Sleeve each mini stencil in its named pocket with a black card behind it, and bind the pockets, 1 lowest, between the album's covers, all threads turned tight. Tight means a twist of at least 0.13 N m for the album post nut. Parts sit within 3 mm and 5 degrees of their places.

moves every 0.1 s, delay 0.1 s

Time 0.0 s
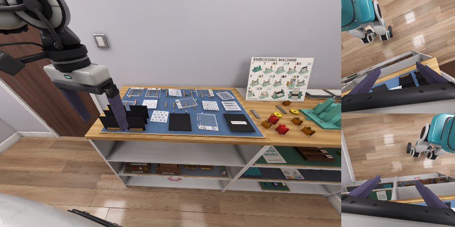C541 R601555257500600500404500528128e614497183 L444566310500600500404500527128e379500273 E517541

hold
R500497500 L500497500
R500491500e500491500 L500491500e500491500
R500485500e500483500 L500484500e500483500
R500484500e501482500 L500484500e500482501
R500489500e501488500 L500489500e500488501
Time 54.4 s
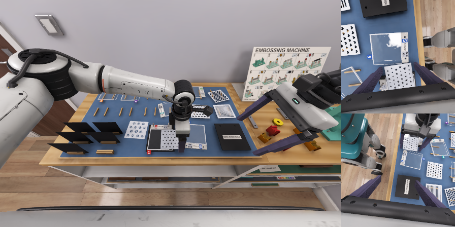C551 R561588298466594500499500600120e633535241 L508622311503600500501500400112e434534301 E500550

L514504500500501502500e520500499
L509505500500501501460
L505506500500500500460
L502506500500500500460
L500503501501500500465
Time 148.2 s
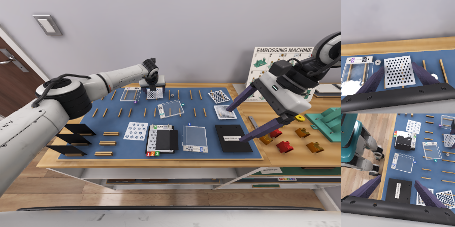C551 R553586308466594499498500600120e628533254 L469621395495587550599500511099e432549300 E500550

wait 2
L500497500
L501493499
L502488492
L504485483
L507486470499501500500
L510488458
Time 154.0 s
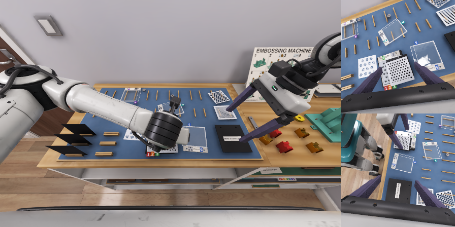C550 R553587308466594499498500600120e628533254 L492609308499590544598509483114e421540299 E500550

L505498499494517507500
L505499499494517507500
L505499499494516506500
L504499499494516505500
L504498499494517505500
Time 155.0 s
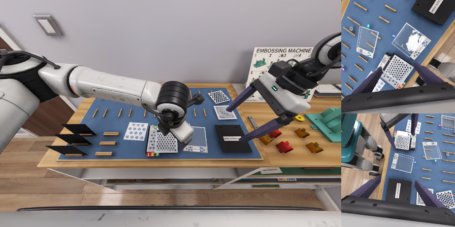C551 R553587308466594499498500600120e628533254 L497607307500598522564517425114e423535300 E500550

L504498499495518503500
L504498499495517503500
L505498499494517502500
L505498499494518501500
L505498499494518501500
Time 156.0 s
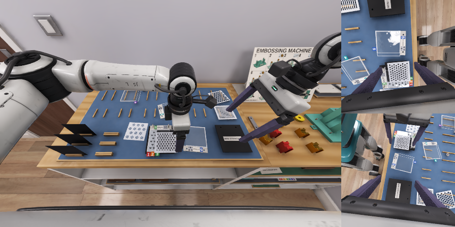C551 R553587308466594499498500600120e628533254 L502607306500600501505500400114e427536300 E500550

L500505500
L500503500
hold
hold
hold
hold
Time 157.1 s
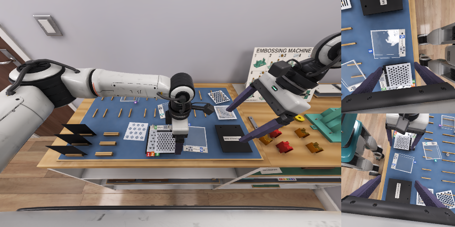C551 R553587308466594499498500600120e628533254 L502613306500600499502499400114e428540300 E500550

L500515500
L500509500
L500505500
hold
hold
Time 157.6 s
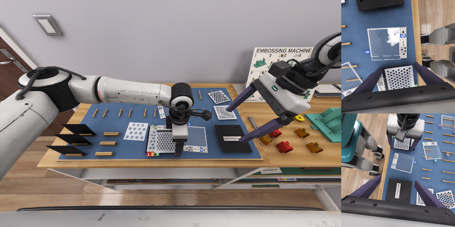C551 R553587308466594499498500600120e628533254 L503620306500600500502500400114e428543300 E500550

L500500500500500500482
hold
hold
hold
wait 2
L500498500500500500496
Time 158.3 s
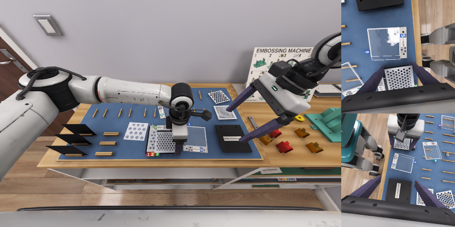C551 R553587308466594499498500600120e628533254 L503621306500600500502500400099e428543300 E500550

L500494500
L499487501
L497481503
L491479509
L483482516
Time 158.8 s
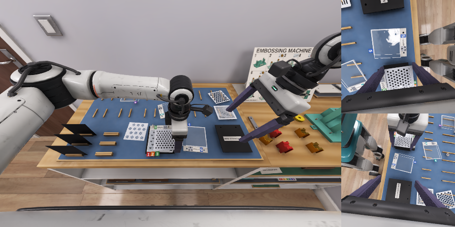C551 R553587308466594499498500600120e628533254 L502614308500600501502501400099e427540300 E500550

L476488524
L471495529
L470498529
L472499527
L479500520
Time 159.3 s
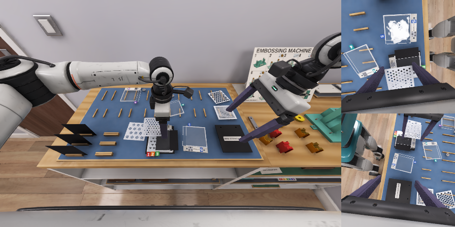C551 R553587308466594499498500600120e628533254 L489610320500600500502500400099e417537298 E500550

L487500512
L494500506501501501500
L497500503
L499500501
hold
hold
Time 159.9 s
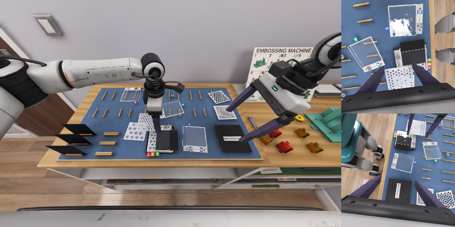C551 R553587308466594499498500600120e628533254 L482610326500600501501501400099e413537297 E500550

L500500500
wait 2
L507500498500500499500
L515499494
L527499489500500499500
L537499485500500498500
L542500482
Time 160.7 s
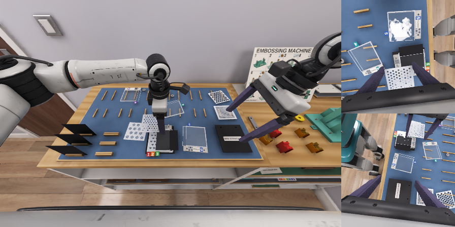C551 R553587308466594499498500600120e628533254 L489609324501600501501501400099e417537298 E500550

L544500482500500498500
L545499482500500497500
L544501482e534500501
L539507484500500498500e533501500
Re500502500 L532515487
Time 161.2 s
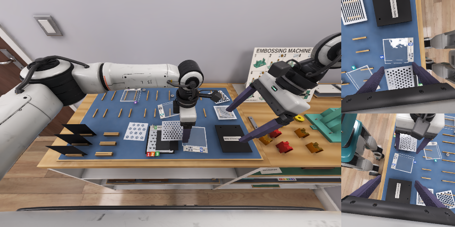C551 R553587308466594499498500600120e628533254 L510609315504600501501501400099e436538301 E500550

L520519492
L511519496
L504515498
L501508499500500499500
L500503500
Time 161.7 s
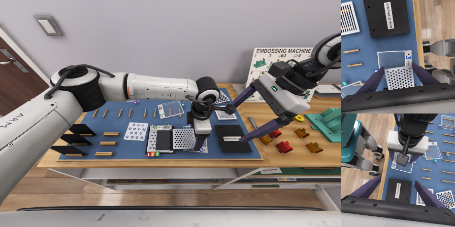C551 R553587308466594499498500600120e628533254 L523618310505600501501500400099e445542300 E500550

hold
hold
L499500500
L498501500500499500500
L496502500
L494503500
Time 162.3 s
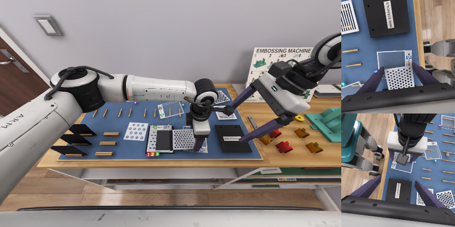C551 R553587308466594499498500600120e628533254 L523619310506600501502500400099e444543300 E500550

L492502500
L490501500
L488501499
L486501500
L485502500
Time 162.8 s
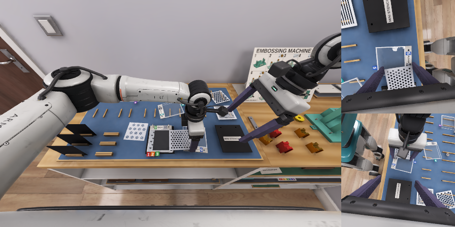C551 R553587308466594499498500600120e628533254 L518620310506600501502501400099e440543300 E500550

L484502500
L483501499
L483501499
L483501500
L485501500
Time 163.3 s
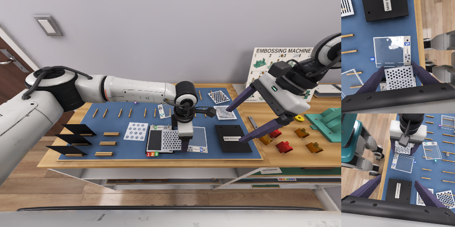C551 R553587308466594499498500600120e628533254 L509621309506600501502501400099e431543300 E500550

L489500500
L493500500
hold
L499500500
hold
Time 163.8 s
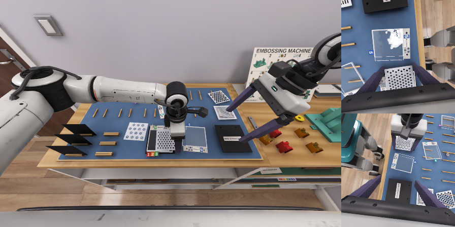C551 R553587308466594499498500600120e628533254 L503621309506600501502500400099e426543300 E500550

hold
L500500500500500500513
hold
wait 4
L501499500
L502497500
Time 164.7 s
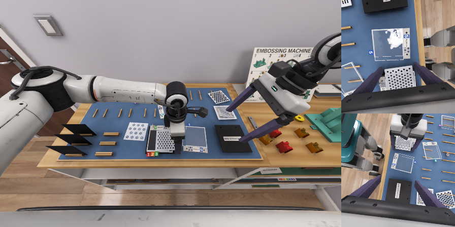C551 R553587308466594499498500600120e628533254 L503621309506600501502500400112e426543300 E500550

L504496500500501502500
L508495499500501504500
L510497499500501504500
L511500499500501503500
L507503499500501502460
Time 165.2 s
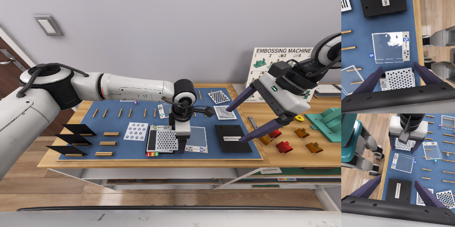C551 R553587308466594499498500600120e628533254 L507619309502600500501500400112e431541301 E500550

L503504499500501501460
L497503500500500500460
L493502500
L490501500500500500476
L489500500
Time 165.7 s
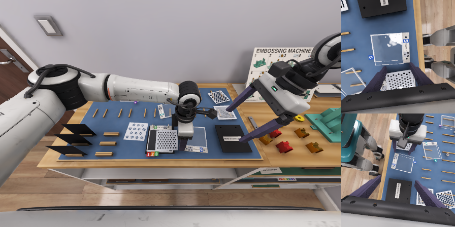C551 R553587308466594499498500600120e628533254 L507621309500600500500500400072e433542301 E500550

L488500501
L488500500
L490500500
L491500500500500500500
L493500500
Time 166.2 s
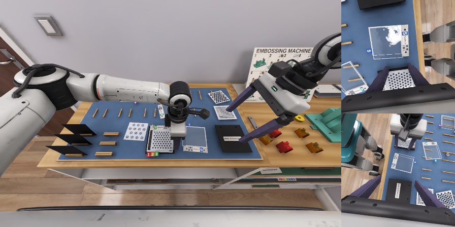C551 R553587308466594499498500600120e628533254 L501621309500600500500500400068e427541300 E500550

L495500500
L497500500
hold
hold
hold
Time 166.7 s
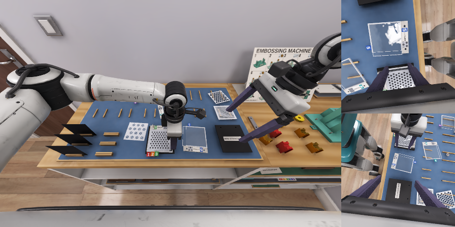C551 R553587308466594499498500600120e628533254 L499621309500600500500500400068e425541300 E500550

L501498500
L502495500
L501487500
L498481500
L489478500
L478478500500500500540
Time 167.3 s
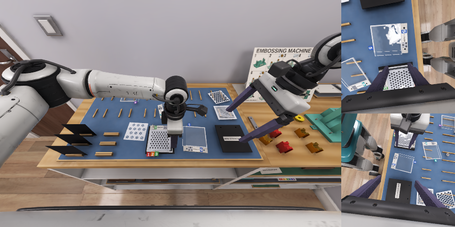C551 R553587308466594499498500600120e628533254 L499616309500600500500500400068e425539300 E500550

L469482501500500500540
L465487500500500500540
L472491500500500500540
L482495500499500500540
L491498500499500501526
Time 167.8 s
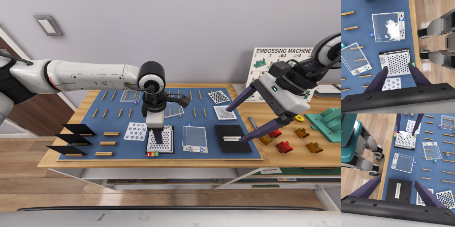C550 R553587308466594499498500600120e629533254 L484607309501600501500501400084e409534296 E500550

hold
hold
hold
hold
hold
R495502504499500500505 L494499499500497500500
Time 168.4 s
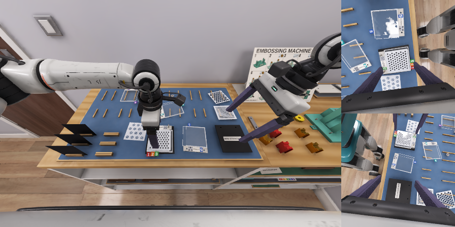C551 R553587308466594499498500600120e628533254 L481606309500600500500500400110e408534295 E500550

R488504510499499500500 L488498498500494500503
R479507518500498501500 L480496497500490500500
R472509525500497501500 L473495495500486500500
R467510528499496501500e476500539 L468494494500484500500
R465511530499496501500e472498539 L466494494500483500500
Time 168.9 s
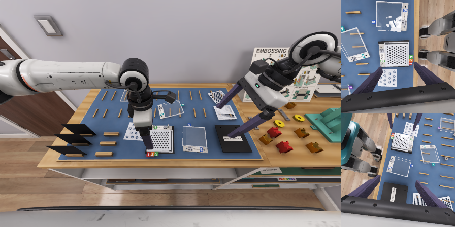C551 R547589313465594498496501600125e623534265 L475605307500600500512500401112e399533292 E500550

R465510531500497501500e471502536 L466494494500482500500
R465510530501497501500e469505533 L467493493500482500500
R465511530501497501500e467505531 L467494493499483500500
R465512530500497501500e463507531 L466494493499483500500
R465511531500496501500e461505528 L466493494500483500500
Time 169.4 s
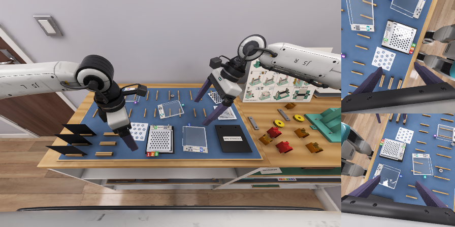C550 R525596331464593493488503599125e605535285 L454601303500600500547500412113e383532280 E500550

R465511530500496501500 L466494494500483501500
R465510530500497501500 L467494494499482501500
R465511531501497501500 L467494494499482500500
R466511531501497502500 L466494494500483500500
R468511528500497502500 L466493494500483501500
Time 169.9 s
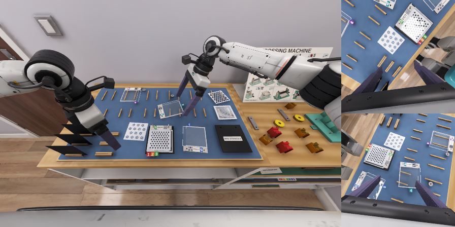C551 R507601346463592489481504598125e580538299 L438598300500600500572500430113e370531263 E500550

R475512523501498501500 L467493494500483501500
R483513516501499500500 L466494493500483500500
R492511509 L466494493500482500500
R497507503501500500500 L466494494500482500500
R500504502 L467494494499483500500
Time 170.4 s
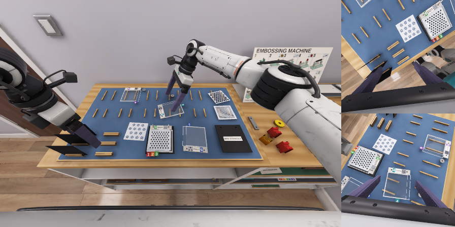C551 R493608358462592487477504597125e557542302 L417594296500600501592500461113e362533245 E500550

R501502501 L467493494499483501500
L467494494500483501500
L469496494500484501500
L475500495500487501500
L482504497500491500500
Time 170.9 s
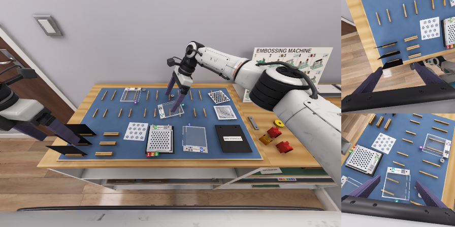C550 R493609358462592488477504597125e557543302 L399591292500600500600500493113e359535229 E500550

L490506499500495500500
L497506500
L500504500
hold
hold
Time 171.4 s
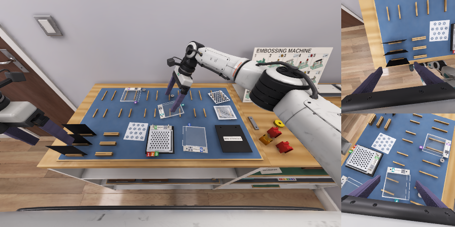C551 R493609358462592488477504597125e557543302 L394593291500600500600500502113e358535225 E500550

hold
hold
R500505500 L500504500
R500511500501499500500 L499509499
R500518499 L499515498
R500522500501500501500 L499518499
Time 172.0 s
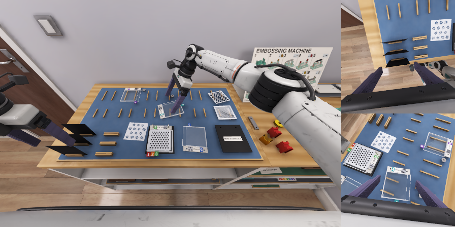C551 R493613358462592488476503597125e557544302 L393596291500600500600500502113e358536225 E500550

R500521500 L499516500
R501517500 L500513499
R500510500 L500508500500500500500
R500506500 L500504500
L500502500
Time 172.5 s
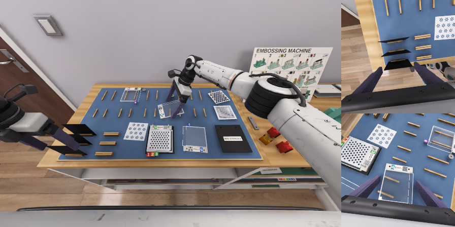C550 R493621358461591488476502597125e557549301 L393603291500600500600500501113e358536224 E500550

hold
hold
R500499501500500500483 L500500500500500500482
hold
R499500500
hold
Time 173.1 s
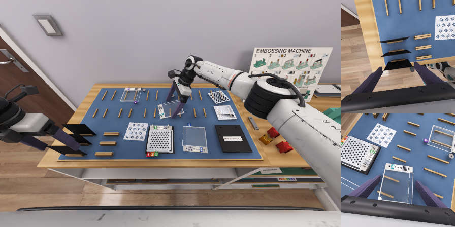C551 R494622358461591489476502597125e556549301 L393603291500600500600500501113e358536224 E500550

hold
R500500500500500500496
hold
L500500500500500500495
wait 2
R500497500 L500498500
R500494500 L500495500
R500488499500501499500 L502489500
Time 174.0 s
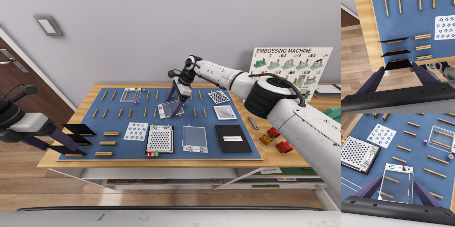C551 R493621358461591489476502597111e556549301 L393603291500600500600500501099e358536224 E500550

R501484497500504499500 L506485500
R502485494500508498500 L515485500
R502488492500512497500 L525488500
R502492490500515496500 L532492500
R502495488500516496500 L535496500
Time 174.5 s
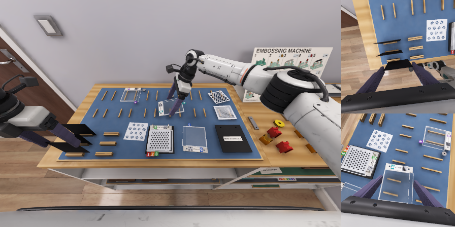C551 R494614355464593495491502600111e565544301 L401596291500600500600500502099e359535228 E500550

R502496488499517497500 L529498500
R502495488499518497500 L519499500
R502495488500518497500 L509500500
R501495487501517498500 L502500500
R502496488501517498500e510485497 Le501495500
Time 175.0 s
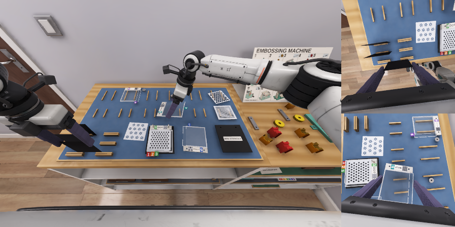C551 R495611349470595506524501597111e575539300 L413595291500600500600500501099e360535238 E500550

R502496488501518498500
R502497488501518499500
R502498488501518499500
R502499488501518499500
R502499488502518500500
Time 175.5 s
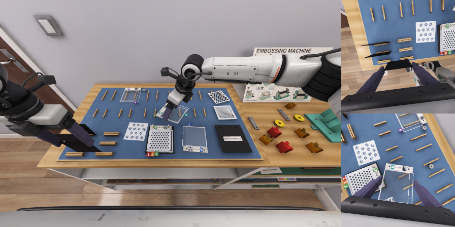C551 R496610342477595518555497583111e579532299 L412595291500600500600500501099e360534238 E500550

R502499489503518500500
R502499488502518501500
R502499488502518501500
R503499488503518501500
R502499488504517501500
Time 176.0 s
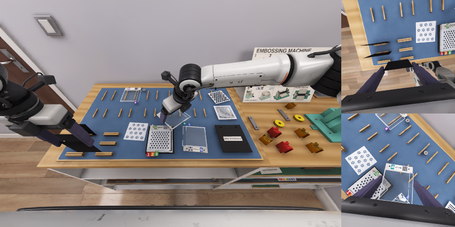C551 R497609336484594530580495559111e580528298 L412595291500600500600500501099e360534238 E500550

R502499488504517502500
R502499488504517503500
R502500488504518503500e493499502
R502500488504518503500e493497502
R502499488504517503500
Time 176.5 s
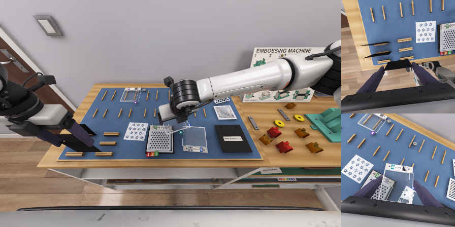C550 R499609329492590542595495529111e577527299 L412595291500600500600500501099e360534238 E500550

R502499488504516504500
R502498490504514504500
R502499492503510502500
R501500495502507501500
R500501498501504501500
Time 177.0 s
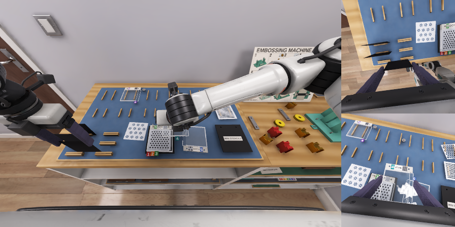C550 R500607323498587549600500505111e573528300 L412594291500600500600500501099e360534238 E500550

hold
R500500499
R500500499500500500500
hold
hold
hold
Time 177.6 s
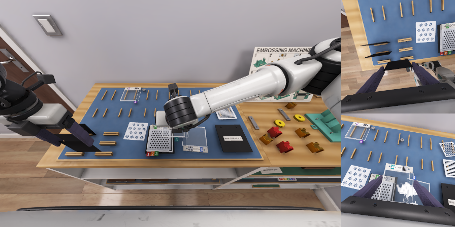C551 R500608323499587550600500502111e572528300 L412594291500600500600500501099e360534238 E500550

R496500498
R491501494
R484502490501501500500
R479503487
R476504485
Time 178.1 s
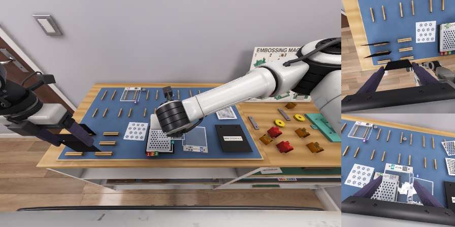C551 R495608320499586551600500501111e567529301 L412594291500600500600500501099e360534238 E500550

R476505484
R480505487
R486505492
R493505496
R498504499
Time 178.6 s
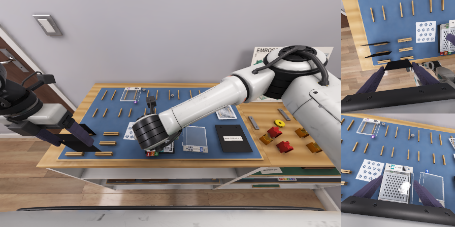C550 R485611313499586551600500501111e554533302 L412594291500600500600500501099e360534238 E500550

R500502500
R500501500
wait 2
R500501499
R500502499
R500504500499501500500
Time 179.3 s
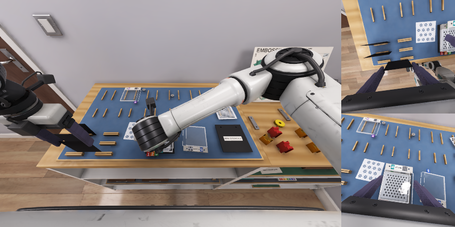C551 R484612313499586551600501501111e553534302 L412594291500600500600500501099e360534238 E500550

R500506500
R500508500e497501500
R500510499
R500510499
R500509500
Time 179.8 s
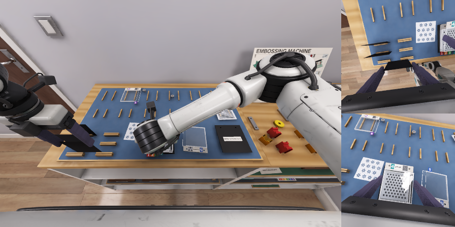C550 R484617313499587550600500500111e552536302 L412595291500600500600500501099e360534238 E500550

R500505500
R500503500
hold
hold
hold
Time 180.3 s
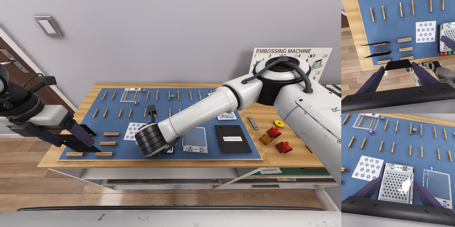C550 R484619313499587550600501500111e552537302 L412595291500600500600500501099e360534238 E500550

R500501500500500500513
hold
hold
hold
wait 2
R500498500 L502500500500501499500
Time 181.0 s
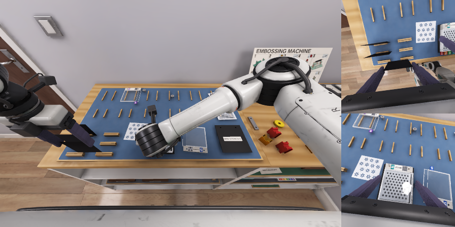C551 R484620313499587550600501500124e552538302 L412595291500600500600500501099e360534238 E500550

R500495500 L506500500500503498500
R501489500 L511499500500506495500
R501483500500499499500 L517499500500510492500
R503481498499495498500 L521499501501513490500
R505482496497491498500 L524499501502514489500
